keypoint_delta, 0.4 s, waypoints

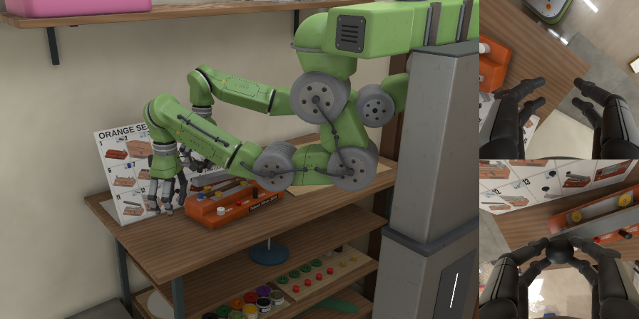R -125 534 1260, -7 100 -7, 91 9 41, 31, tips 19 -22 146, 18 24 146, -18 22 146, -18 -21 146. L -189 563 1053, 0 100 0, -33 0 -94, 43, tips 19 30 146, 18 -29 147, -18 -30 146, -18 30 147. Base. Camera 716, 0 38 92, 100 1 0

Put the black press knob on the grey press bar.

R501502499536502489464498514t499513496i501480493m501482493r501518493 L500500500498500496501500504t500500500i500500500m500500500r500500500 B500500500
